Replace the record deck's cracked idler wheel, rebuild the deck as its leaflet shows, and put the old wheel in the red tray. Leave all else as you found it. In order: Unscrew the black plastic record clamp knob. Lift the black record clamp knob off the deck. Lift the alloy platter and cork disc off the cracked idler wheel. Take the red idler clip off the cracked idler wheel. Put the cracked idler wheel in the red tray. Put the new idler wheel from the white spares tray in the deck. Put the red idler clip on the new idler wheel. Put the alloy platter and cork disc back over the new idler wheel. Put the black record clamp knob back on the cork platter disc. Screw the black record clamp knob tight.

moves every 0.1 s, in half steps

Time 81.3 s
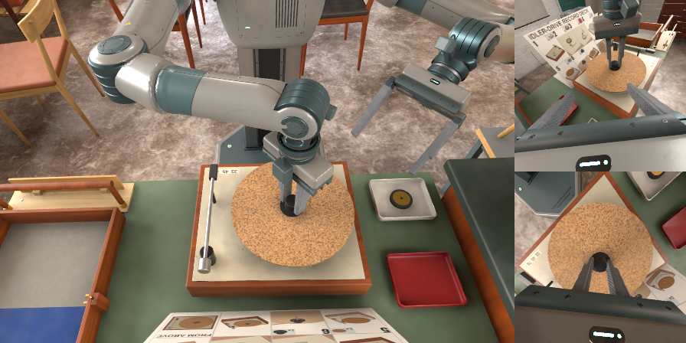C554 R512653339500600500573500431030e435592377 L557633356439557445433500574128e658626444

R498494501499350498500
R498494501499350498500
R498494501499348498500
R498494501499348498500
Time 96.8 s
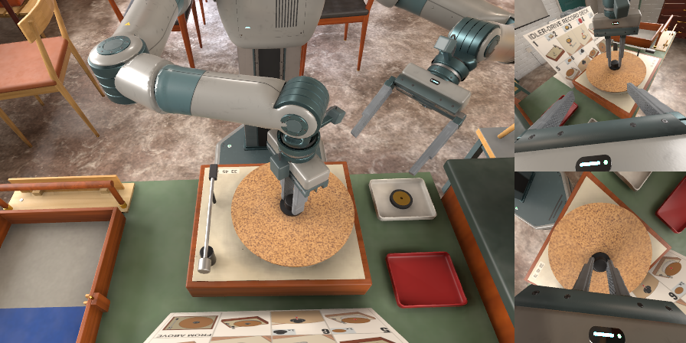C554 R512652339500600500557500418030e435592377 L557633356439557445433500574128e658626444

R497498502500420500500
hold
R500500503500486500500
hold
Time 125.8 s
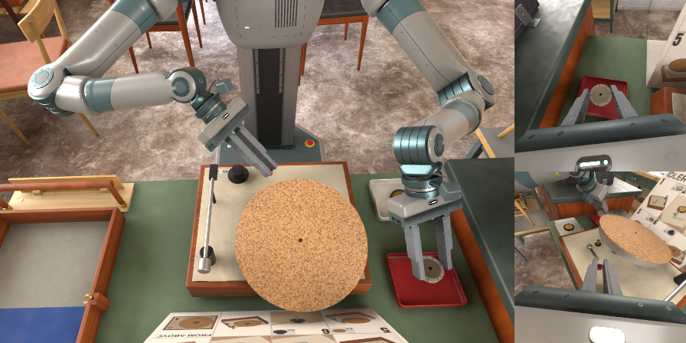C554 R502655362567557453443500418013e374628408 L583671309521577440406500467052e623643410

hold
hold
hold
L500516503
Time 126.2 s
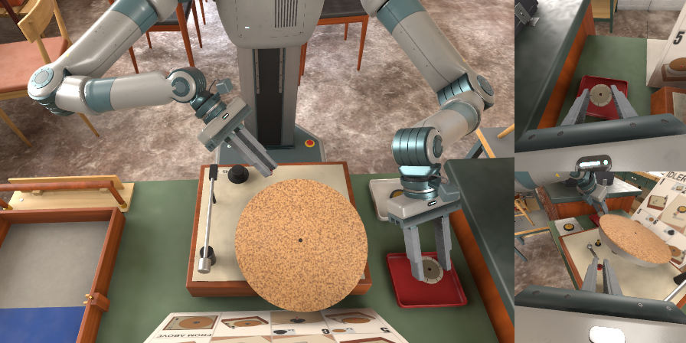C554 R502655362567557453443500418013e374628408 L583671309521577439406500467052e623643410

L500532503
L500542503
L500540503
L498534501
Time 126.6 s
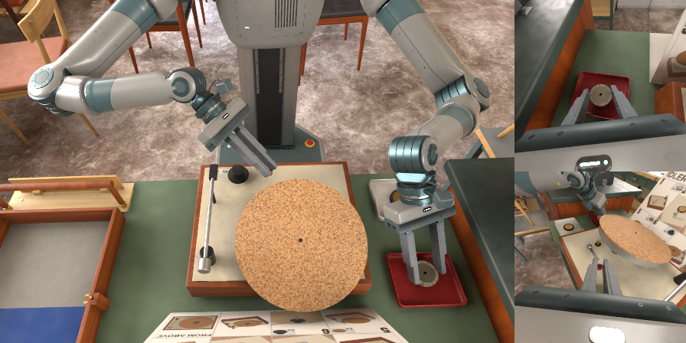C554 R502655362567557453443500418013e374628408 L583678309521577440406500467052e623646411

L500526500
L501520502
hold
L500504503
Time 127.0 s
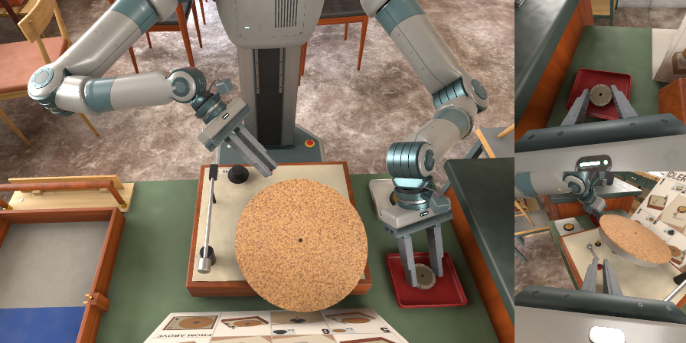C554 R502655362567557453443500418013e374628408 L583681309521577440406500467052e623647412

hold
hold
L498498501500500500516
hold
hold
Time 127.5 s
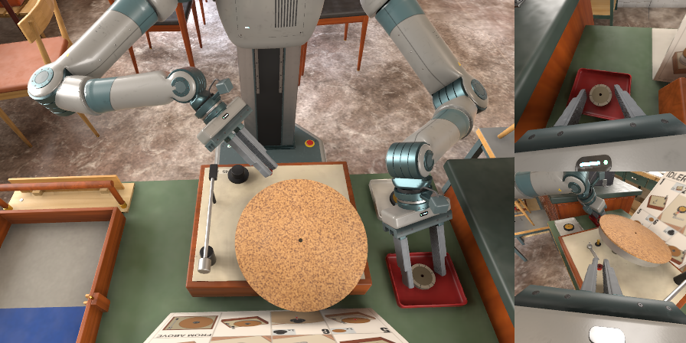C554 R502655362567557453443500418013e374628408 L583681309521577440406500467068e622648412

hold
L500494503
L499474506
L497450512
L497430522
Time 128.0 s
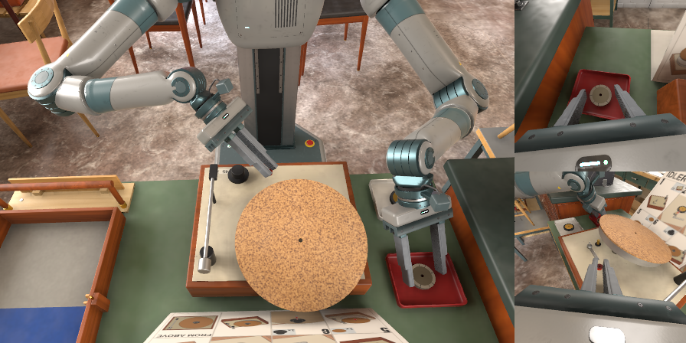C554 R502655362567557453443500418013e374628408 L582679309521577439406500467068e623646412

L497428540
L498442567500504500500
L499462596500510500500
L500484620500514500500
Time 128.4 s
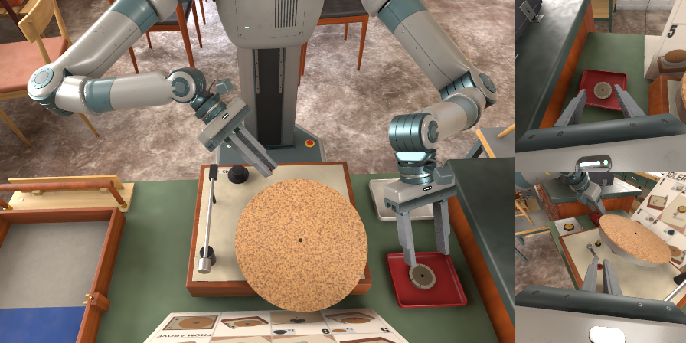C554 R502655362567557453443500418013e374628408 L582669318520577439405500469068e627644414

L501496632500514500500
L501504637500514500500e566502575
L501506637502514499500e566496575
L502508639502514499500e562492576
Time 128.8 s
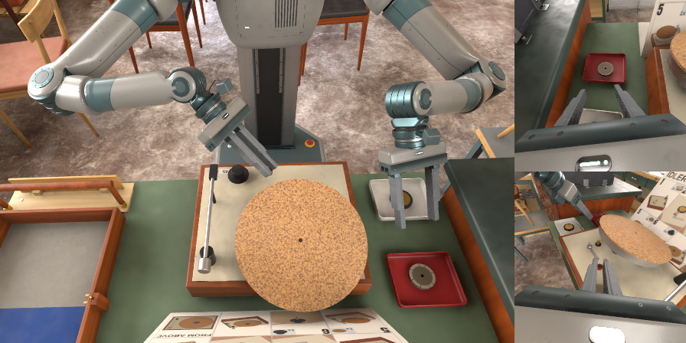C554 R502655362567557453443500418013e374628408 L582669338515576437403500476068e638644426

L501508637503514500500e560490577
L500506623503512500500e553488570
L500504603501510502500
L500504573
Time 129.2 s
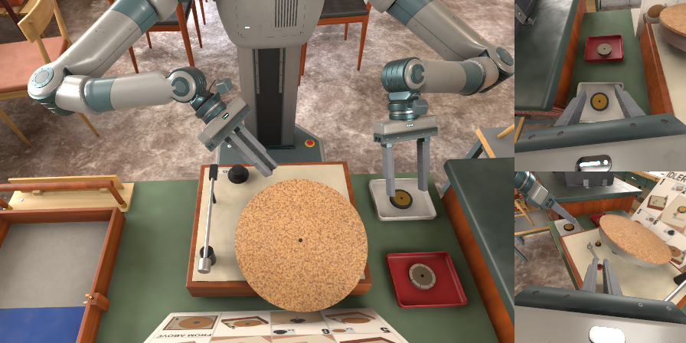C554 R502654362567557453443500418013e374628408 L582670358511576436401500483068e647642438

L500502547500504500500
L500502527
L499500516502502499500
hold
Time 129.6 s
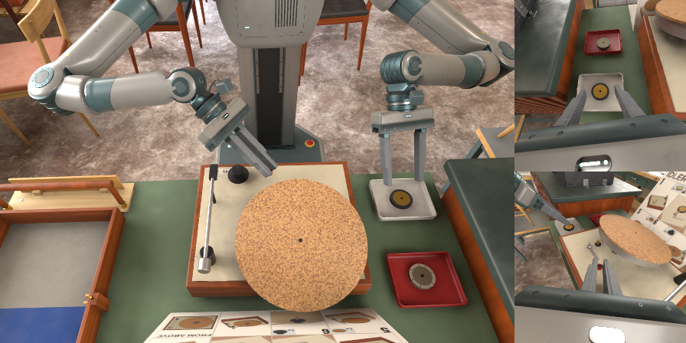C554 R502655362567557453443500418013e374628408 L582670364509576436401500485068e650642442

hold
hold
hold
L504516489
L508534477
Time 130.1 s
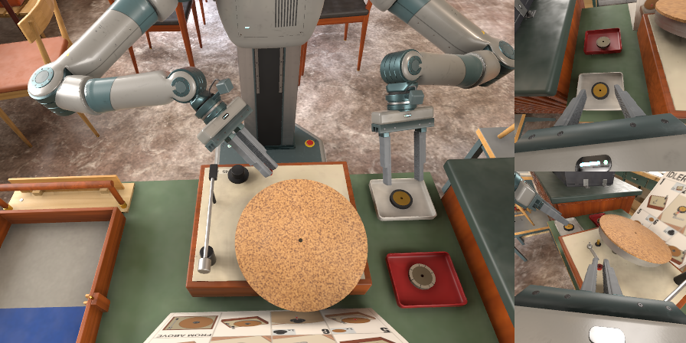C554 R502655362567557453443500418013e374628408 L582671364509576436401500486068e650642442

L510546470
L507544472
L504538479
L502532486
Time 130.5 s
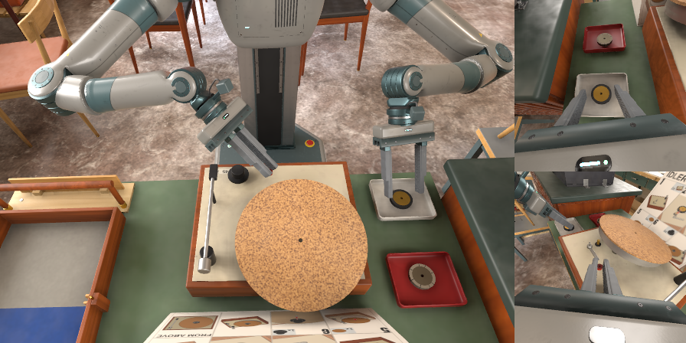C554 R502655362567557453443500418013e374628408 L584678359510577436401500485068e649644443

L501524492
L501514494
hold
L500502500
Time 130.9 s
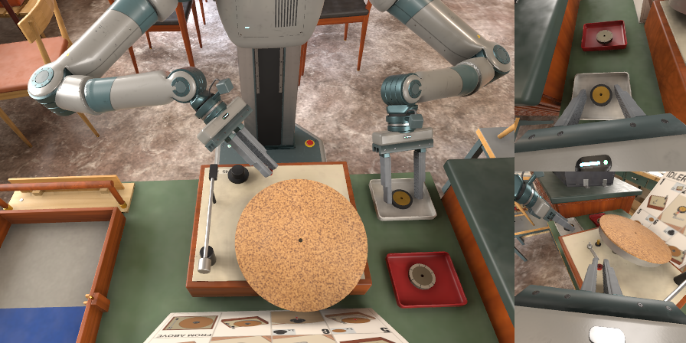C554 R502655362567557453443500418013e374628408 L584681358509577436401500486068e649645444

hold
hold
hold
L498498501500500500460
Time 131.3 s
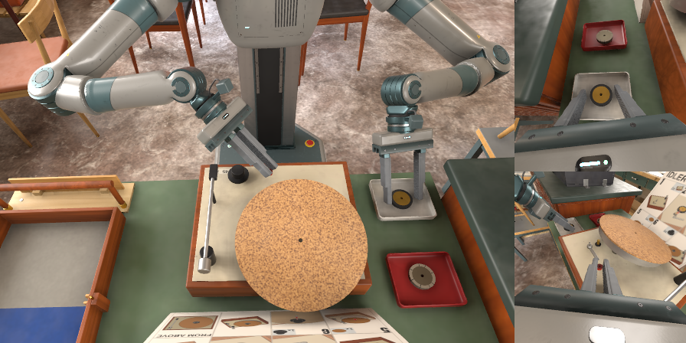C554 R502655362567557453443500418013e374628408 L584681358509577436401500486066e649645444

L498498501500500500460
L498498501500500500460
L500498503500500500490
L500492503500500500490
L500468503500500500490
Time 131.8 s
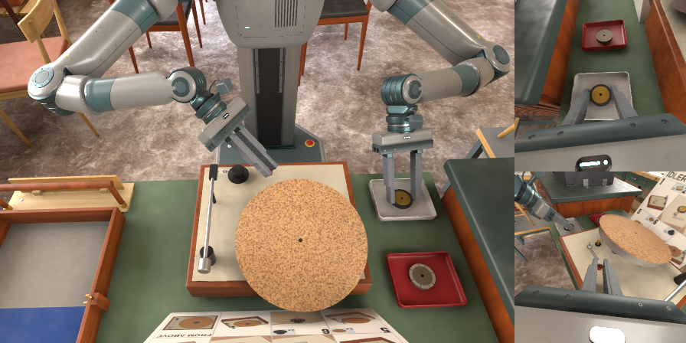C554 R502655362567557453443500418013e374628408 L584681358509577436401500486052e649645444

L500438500
L500408500
L498390501e502454456
L491382502500502500500
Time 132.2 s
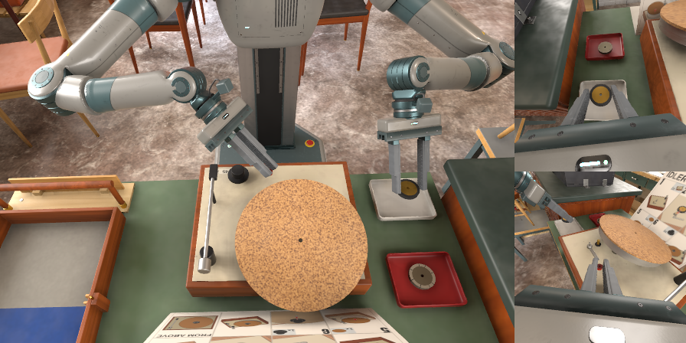C554 R502655362567557453443500418013e374628408 L584668358509577436401500486052e649641440

L480386503500506500500
L466410501500518500500
L454442499500532500500
L444470499500544500500
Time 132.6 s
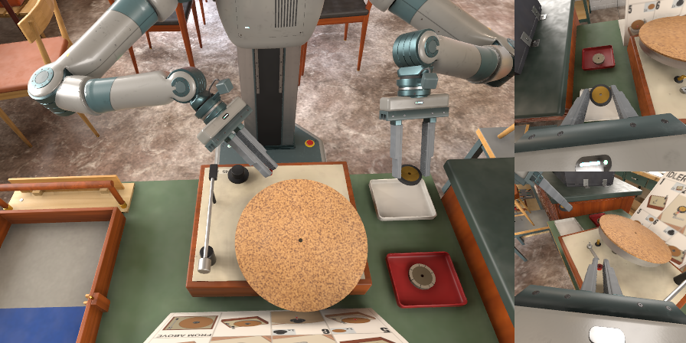C554 R502655362567557453443500418013e374628408 L579654358503577436400500496052e648635433

L437484500500550500500
L433492500498552501500
L428494501498552501500
L427498502498552501500
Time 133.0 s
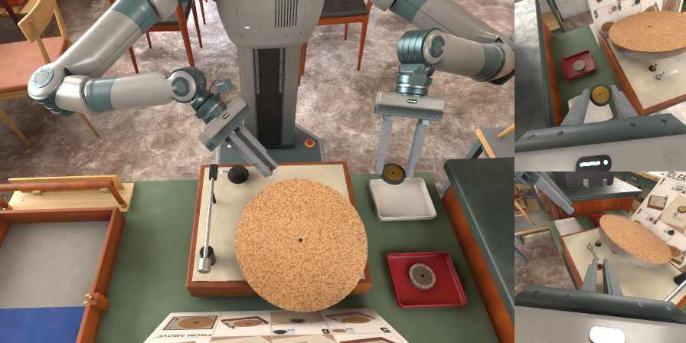C554 R502655362567557453443500418013e374628408 L568653357485577438403500524052e649633433

L422498503498552501500
L417498502500550500500
L407498503500546500500
L388500501501534502500
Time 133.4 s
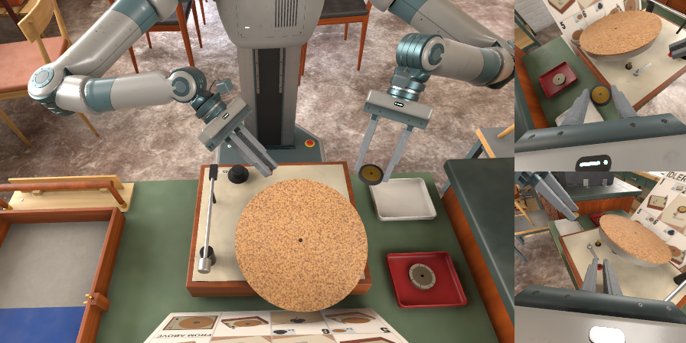C554 R502655362567557453443500418013e374628408 L555653357469577444413500549052e647634430

L370502500501524502500e418530414
L359502499500514500500e397532400
L360500497498510501500
L384500499498508501500
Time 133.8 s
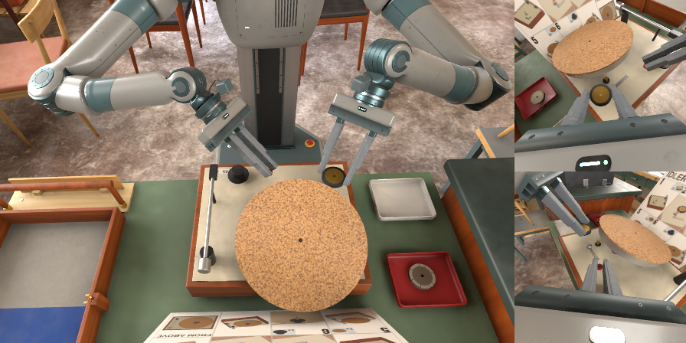C554 R502655362567557453443500418013e374628408 L533654357464577447418500557052e632639416

L414498502
L448498501
L471498502500502500500
hold
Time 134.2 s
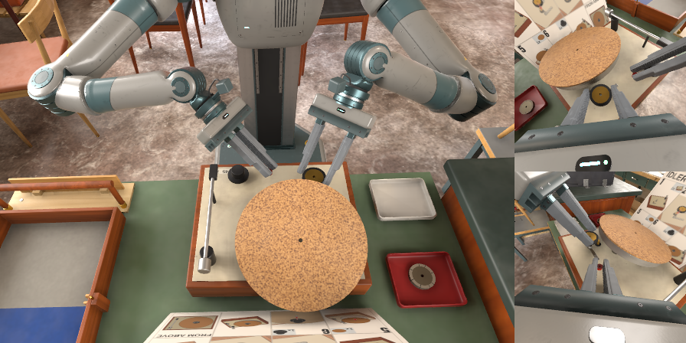C554 R502655362567557453443500418013e374628408 L524654356462577448419500558052e623641409

hold
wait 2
L500500503
L500504503
L500508503
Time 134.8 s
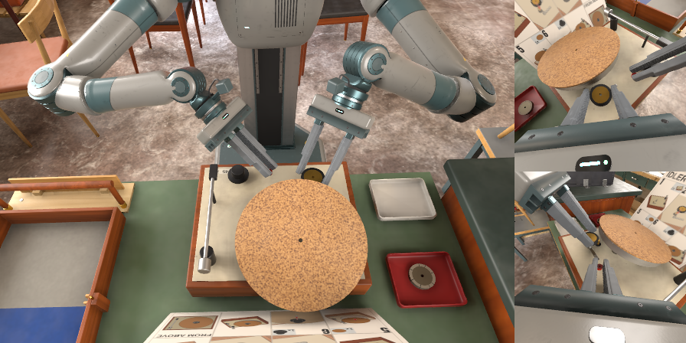C554 R502655362567557453443500418013e374628408 L524655356462577448419500558052e622641408

L500510503
L502512503
L502512503
L501510502
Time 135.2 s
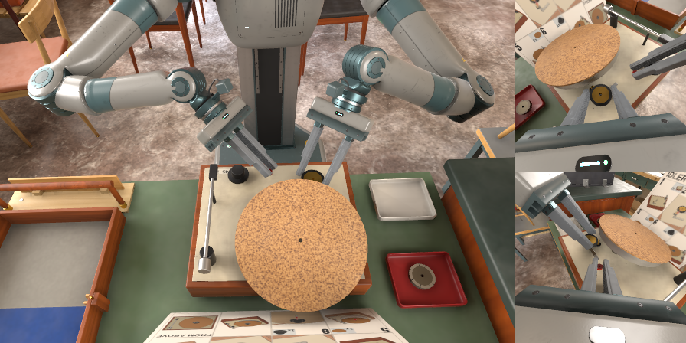C554 R502655362567557453443500418013e374628408 L524657357462577448419500558052e623643410

L501510502
L500510500
L501512502
L500512503
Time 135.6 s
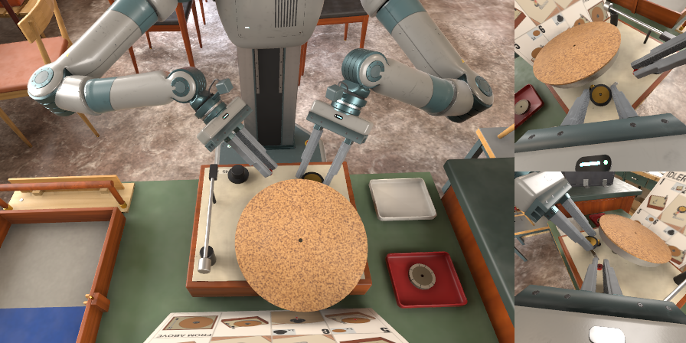C554 R502655362567557453443500418013e374628408 L524659356462577448419500558052e623644410

L500512503
L500510503
hold
hold
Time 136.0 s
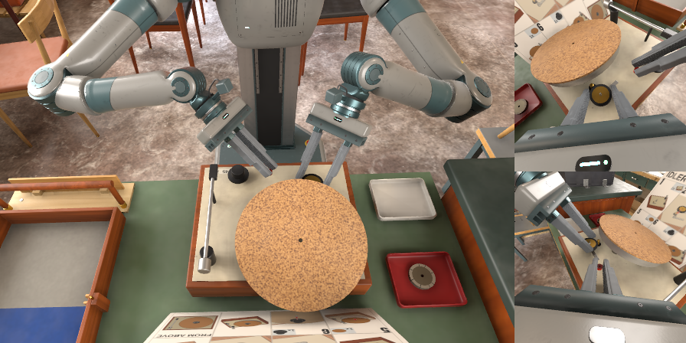C554 R502655362567557453443500418013e374628408 L524660357462577448419500558052e623645411

hold
L501498502500500500514
hold
hold
hold
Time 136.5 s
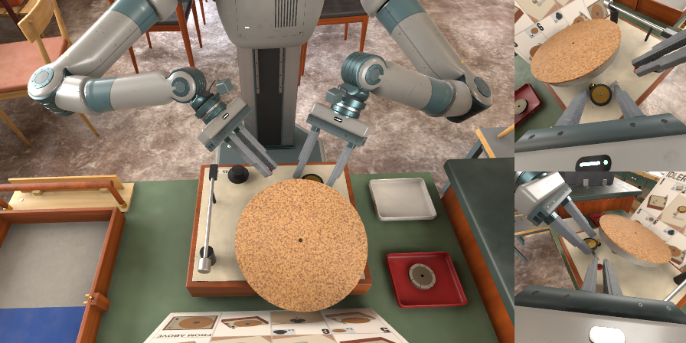C554 R502655362567557453443500418013e374628408 L524661357462577448419500558066e623645411

L504490509
L513478520
L523466528
L534460529498502501500
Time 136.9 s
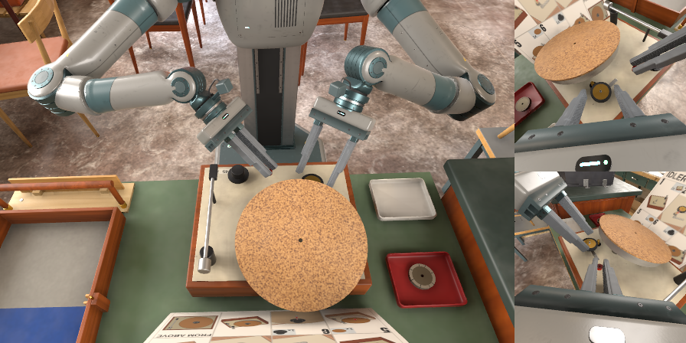C554 R502655362567557453443500418013e374628408 L526657359462576448419500558066e625644412

R513496500 L545460524492506506500
R533494498 L561466512485512514500
R563488490 L571470502477518520500
R590484487e589510435 L581472494474520522500
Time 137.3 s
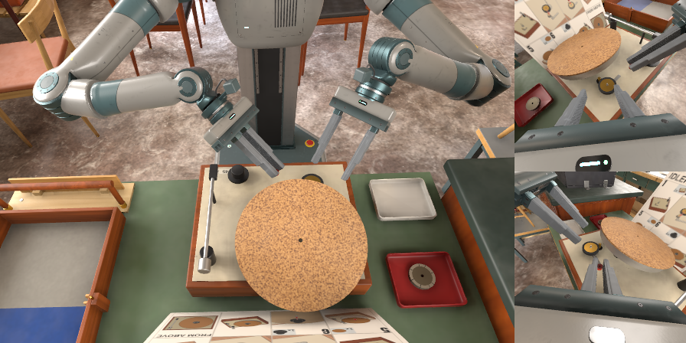C554 R507654361567557453443500418013e378629405 L535652361454569445423499564066e637641422

R604484485e601510431 L574476492476520521500
R601488484e600510437 L560480493479514516500
R581496484e584514455 L539484496486510511500
R558508487e561516472 L522490499490506507500
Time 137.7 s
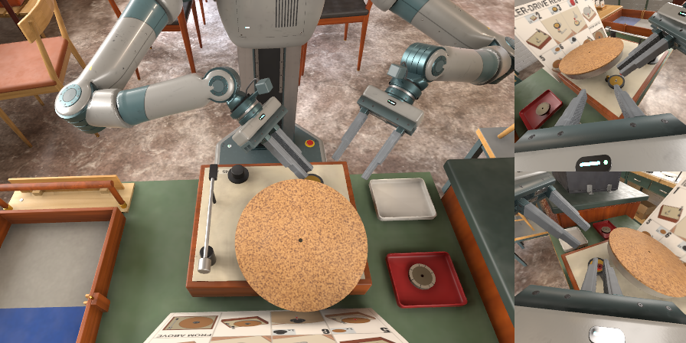C554 R523653358567558453443500418013e393631395 L545649360444559442428500570066e651637439

R534512489
R518512494
R508506497
R503502500
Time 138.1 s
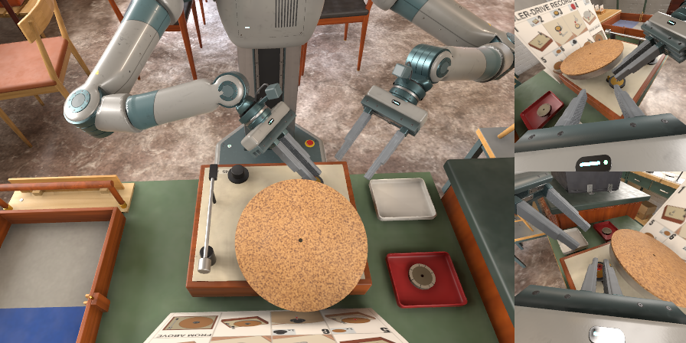C554 R526654357567558453443500418013e398633393 L546649359442557442429500570066e652636442

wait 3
L498498501
hold
hold
L496498501
hold
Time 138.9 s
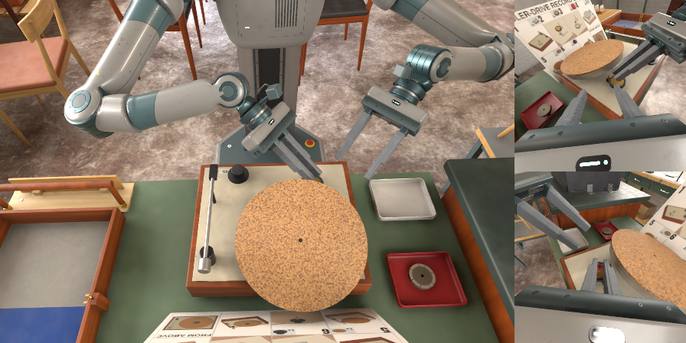C554 R526655357567557453443500418013e398633393 L546649359442557442429500570066e652636442

hold
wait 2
R498504501
R498510501
R498516501
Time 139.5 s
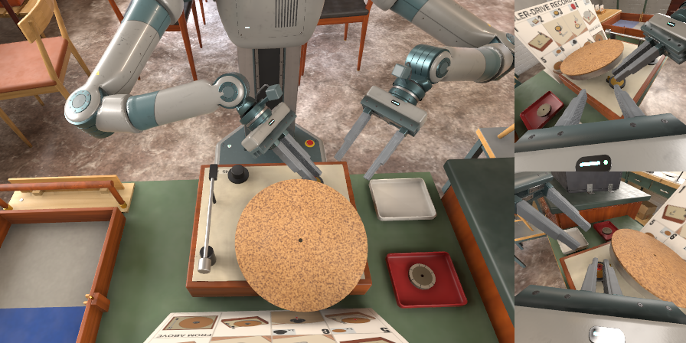C554 R526655357567558453443500418013e398633393 L545649359442557442429500570066e652637442

R498516501
R498514501
R498514501
R497512502
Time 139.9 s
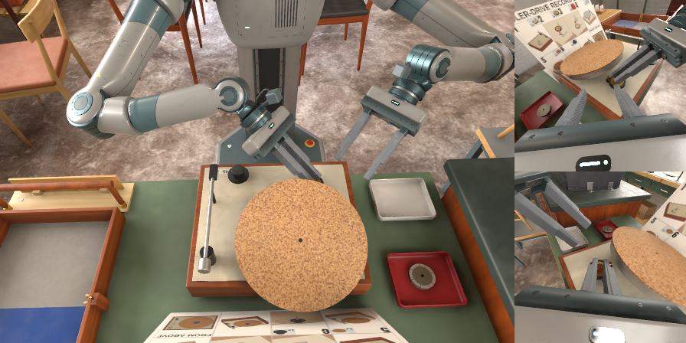C554 R526657357567557453443500418013e398635394 L545649359442557442429500570066e652637442

R497514502500498500500
R497508502
R498500501
R498498501
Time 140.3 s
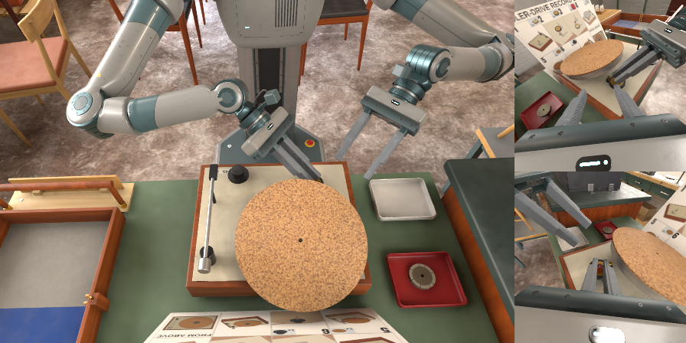C554 R526658357568556453444500417013e397636395 L545649359442557442429500570066e652637442

R498494501
L500496503
hold
hold
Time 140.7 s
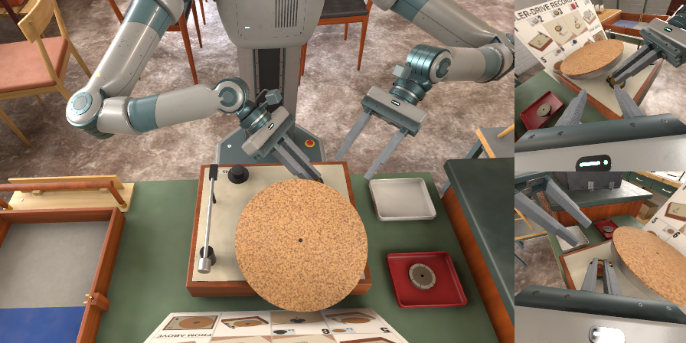C554 R526658357568558454444500417013e398635394 L546649359442557442429500570066e652637442

R498494501499502498519
hold
hold
R500500503500500500500
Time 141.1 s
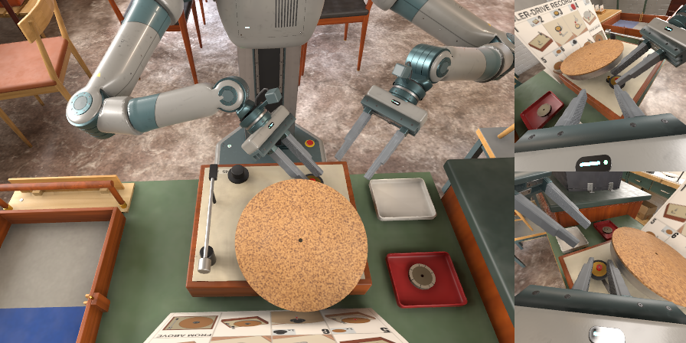C554 R526657357568557453443500418032e398635394 L546649359442557442429500570066e652636442

R490488507 L492492493504504495500
R475470516e478474501 L486482481511512484500
R453452518501498504500e457450502 L476470468519520476500
R431448512504496509500e441424504 L471462462524526469500
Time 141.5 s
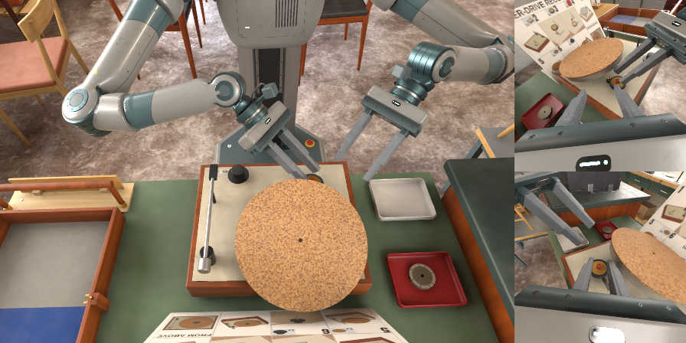C554 R524654358567557453443500418032e395632395 L544647357443563447432501574066e649634435

R409450496509492516500 L472462456525528466500
R387454480514488522500 L478464451526530465500
R372456466516486528500 L485472446526532468500
R366458458518484531500 L492480443524536475500
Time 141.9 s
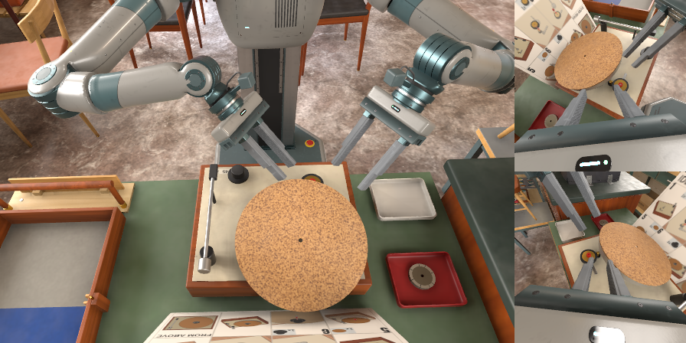C554 R507647356563567460448499415032e383616397 L541642349449579466445501584066e638625414

R372464449521482532500 L500490437522540483500
R386472438522478529500 L510500430521542492500
R410484427524470525500 L518510421522544496500
R436496421523462518500 L525518416520546497500
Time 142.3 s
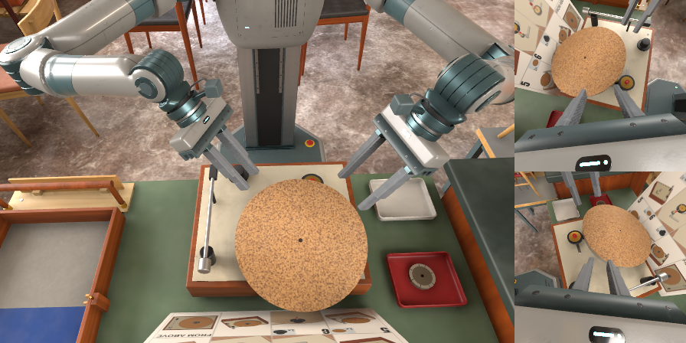C554 R488642346554580475458501409032e377604400 L542642338450586489466492594066e627620402

R459506418524460512500 L526522415520544497500
R473512418522460509500 L527522420519542498500
R482514419520462507500 L524520429516536498500
R486516421519462506500 L521516444513528498500
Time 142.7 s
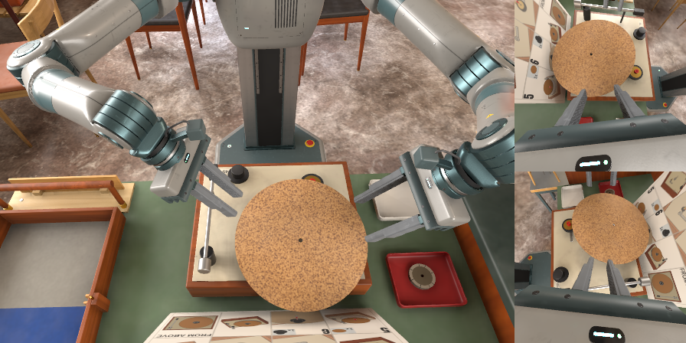C554 R482644332552585499478512403032e387602392 L546645324450586511489481598066e612613391

R486516421518464507500 L516512461508522497500
R487516432515468506500 L512506476505514496500
R489512446512474506500 L509504486
R494508465508482504500 L505502494500504497500
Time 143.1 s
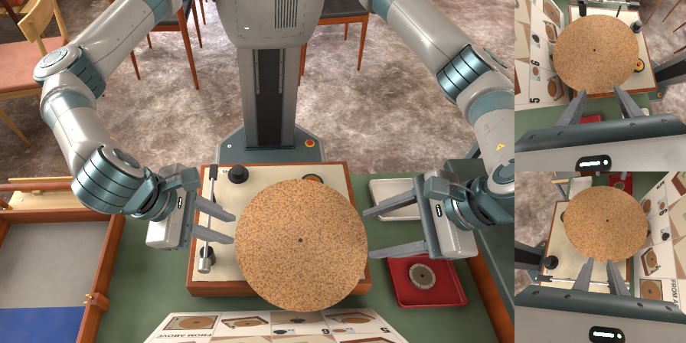C554 R480646320549585517496521402032e405601383 L548647318452585520499476597066e601608386

R496504481
R497504492
R498502497500498503500 L500498503
hold
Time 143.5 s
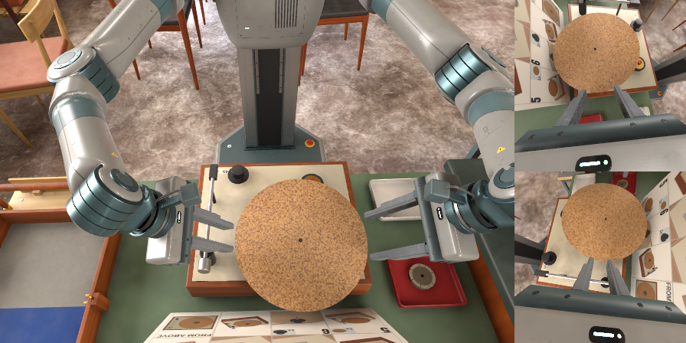C554 R480647318548585521500523403032e412600381 L548647318453586521500477597066e600607385

hold
hold
hold
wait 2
R501498504 L501498504
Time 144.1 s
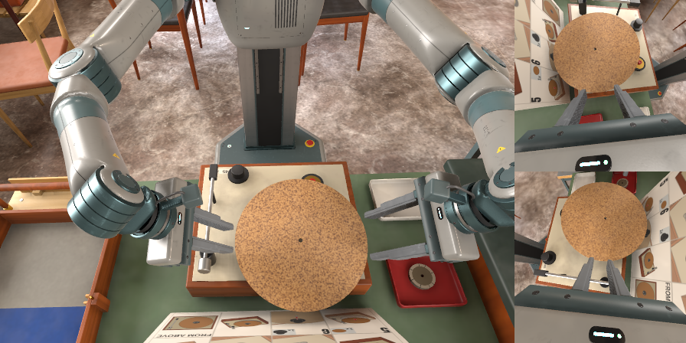C554 R480647317547586521501523403032e413600381 L548647318453586520500477597066e600607385

hold
hold
hold
R500498503500500500540 L500498503500500500540
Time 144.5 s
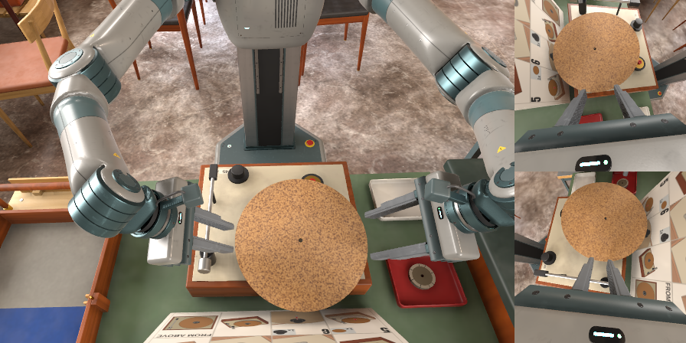C554 R480647318547586521501523403033e412600381 L548647318453586520500477597066e600608385

R500498503500500500540 L500498503500500500540
R500498503500500500540 L500498503500500500540
R500498503500500500540 L501498504500500500523
R500498503500500500540
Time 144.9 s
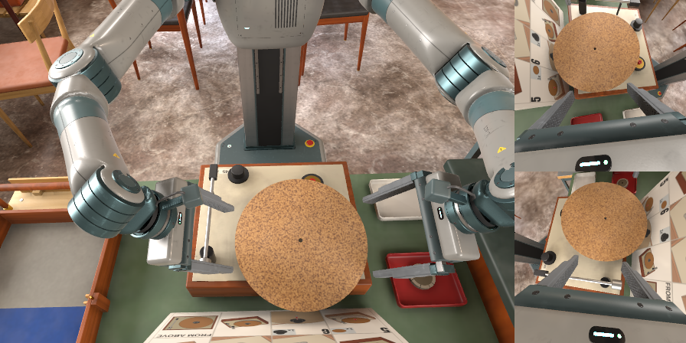C554 R480647317547586521501523403114e412600381 L548647318453586521500476597128e600608385

R500498503500500500523
L498498504
hold
R501502504 L498502504
R502516509 L499520508
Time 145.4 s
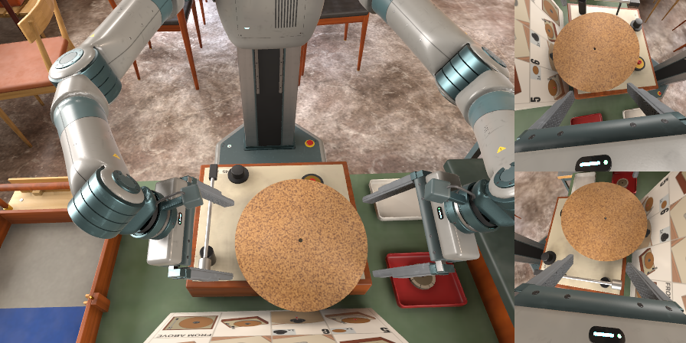C554 R480647317547586521501524403128e413600381 L548647318453586521500476597128e600608385

R505532514 L500536513
R508542514 L496548515
R512542513 L491548514
R515538514 L485546514
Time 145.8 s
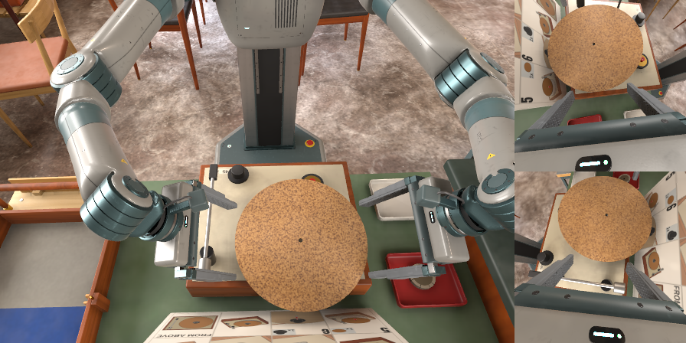C554 R481653319547586521501524403128e411603381 L548654320453586521499476597128e602612387

R517536512 L482538513
R518530511 L478526511500500503500
R522522509 L474514509
R523512508499500498500 L470504507
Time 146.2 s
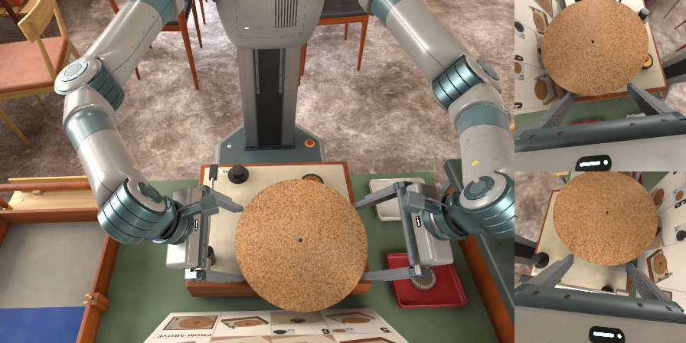C554 R484658320547586521501524403128e412606381 L545659321453586520500477597128e602616388

R525506506 L470500507501498504500
R528500507499502496500 L472498506501500504500
R533500508 L470498507
R538500507500502493500
